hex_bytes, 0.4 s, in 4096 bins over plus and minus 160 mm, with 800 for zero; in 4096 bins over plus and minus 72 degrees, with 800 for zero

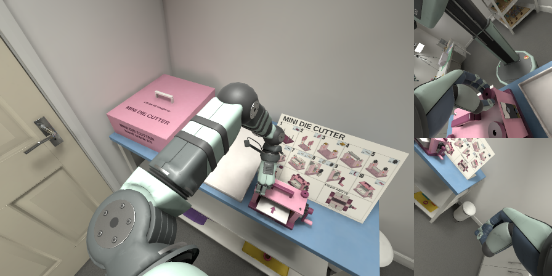R 513 513 -218, 0 100 -1, 55 1 83, 0, tips 18 37 68, 15 38 104, 5 37 62, -9 34 56. L 192 633 362, 2 100 0, 22 0 98, 20, tips 12 -23 104, 20 -56 106, 5 -55 105, -9 -36 47. Base. Head 54 46. Camera 756, 0 72 70, 100 0 0

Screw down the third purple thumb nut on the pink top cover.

7FC7FA800800800800FFF8008008008008008008008008008008008007F78027F97FE7FF9A4B6D7F584080E8037CC80B7FF7C681180080680D800800800800800
